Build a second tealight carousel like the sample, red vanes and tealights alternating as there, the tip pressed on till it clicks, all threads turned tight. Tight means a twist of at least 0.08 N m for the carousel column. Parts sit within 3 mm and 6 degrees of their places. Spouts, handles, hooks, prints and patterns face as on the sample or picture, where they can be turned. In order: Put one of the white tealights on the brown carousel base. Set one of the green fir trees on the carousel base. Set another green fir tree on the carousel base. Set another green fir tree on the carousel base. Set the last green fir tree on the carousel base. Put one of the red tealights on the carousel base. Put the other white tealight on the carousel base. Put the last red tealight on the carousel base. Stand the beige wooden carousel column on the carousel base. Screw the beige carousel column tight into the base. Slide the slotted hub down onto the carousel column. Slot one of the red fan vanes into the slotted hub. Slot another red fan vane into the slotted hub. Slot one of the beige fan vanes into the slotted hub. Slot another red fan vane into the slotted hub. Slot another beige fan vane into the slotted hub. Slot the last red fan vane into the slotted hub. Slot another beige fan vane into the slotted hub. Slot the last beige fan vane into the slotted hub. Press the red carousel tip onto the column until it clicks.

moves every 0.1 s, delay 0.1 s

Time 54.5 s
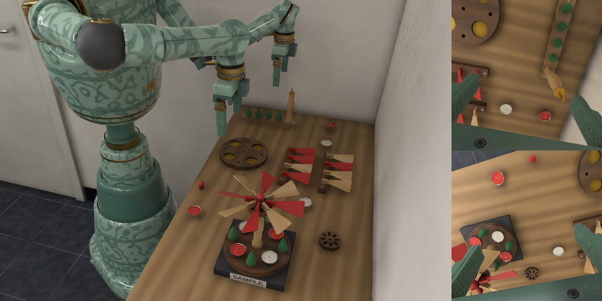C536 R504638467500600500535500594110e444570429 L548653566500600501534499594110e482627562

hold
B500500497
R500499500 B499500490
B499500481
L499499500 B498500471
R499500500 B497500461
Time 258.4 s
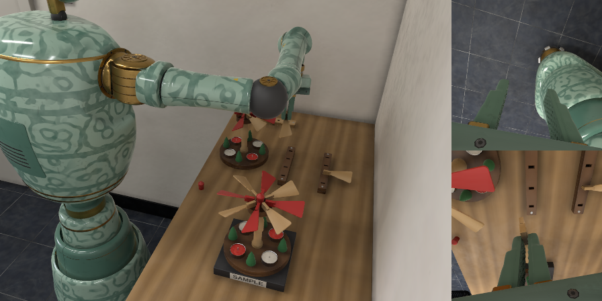C536 R544657507492598483598504482006e524608447 L327713565500600500597500474043e400656565

R443487533492541506500
R444491533491539506500
R447497532490537505500e502509532
R456508525489533504500
R468517518490527504500
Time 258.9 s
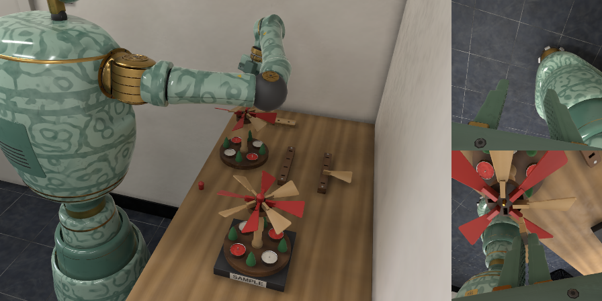C536 R517653524471594481563504422006e526612462 L327713566500600500597500474043e400656565

R482521509494517503500
R494518503497509501500
R498510500
R499504500
hold
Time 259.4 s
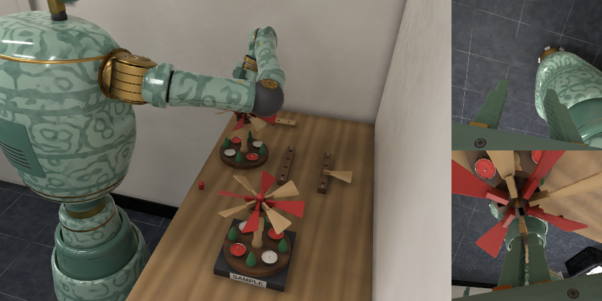C536 R510661528464591480544498410006e525619467 L327713566500600500597500474043e400656565

R500500500
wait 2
R500500500500500501500
R501502499
R502504499499499501500
R501505499
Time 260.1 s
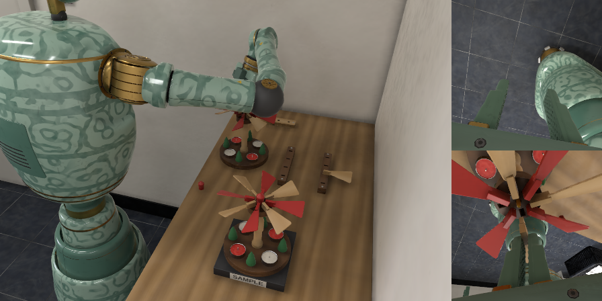C536 R510661528463591480544498410006e525620467 L327713566500600500597500474043e400656565

R500505500
R499505499
R500505499
R500505500
R501505501
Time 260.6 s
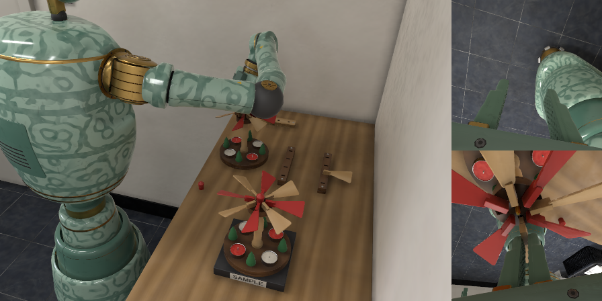C536 R511664528463591479544498410006e525621467 L327713566500600500597500474043e400656565

R501506500
R501508500
R500507500
R500508500
R501509499
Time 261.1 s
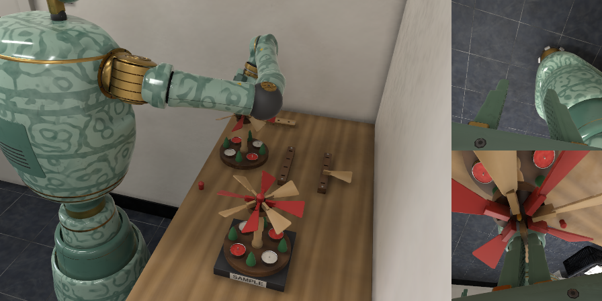C536 R511666528463590479545498410006e525622468 L327713565500600500597500474043e400656565

R501509499
R501508499
R501508500
hold
hold
R501504500500500499510
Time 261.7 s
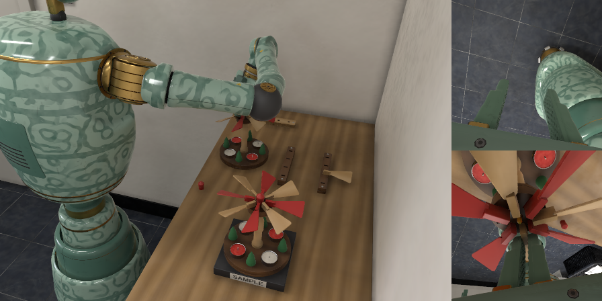C536 R510667528462590479544498410006e525622468 L327713565500600500597500474043e400656565

R501501500500500499504
R500500499
hold
R500499499500500500497
R500499500
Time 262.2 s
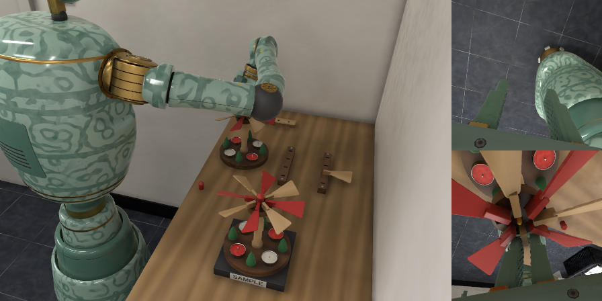C536 R511668528463590479544498410010e525622467 L327713566500600500597500474043e400656565

R500500500500500500503
hold
hold
R502487499502495499500
R506475497505489498500
